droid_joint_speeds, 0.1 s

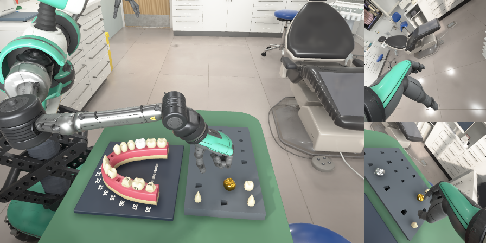R joints 88 88 -62 76 99 -63 -19, 553 -580 110, -1 1 -100, 100 9 -1, 21, tips 15 22 124, 16 71 125, 7 44 74, -10 40 66, -21 39 60. L joints 9 76 60 118 87 -105 16, 408 435 279, 0 0 -100, -100 0 0, 96, tips 15 12 123, 21 -106 124, 4 -106 125, -13 -107 122, -28 -104 102. Torso joints 113. Base. Camera 365 -1063 584, 18 82 -55, 97 -22 -1

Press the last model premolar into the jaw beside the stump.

[0.64, -0.65, -0.59, -0.68, -0.63, 0.09, 0.73, 0.78, 0.000, 0.000, 0.000, 0.000, 0.000, 0.000, 0.000, 0.000, 0.000, 0.000, 0.000, 0.000, 0.000, 0.000, 0.000, 0.00, -0.01, 0.00, 0.00, 0.00, 0.00, 0.00, 0.00, 0.000, 0.000, 0.000, 0.000, 0.000, 0.000, 0.000, 0.000, 0.000, 0.000, 0.000, 0.000, 0.000, 0.000, 0.000, 0.001, 0.000, 0.000, 0.00]
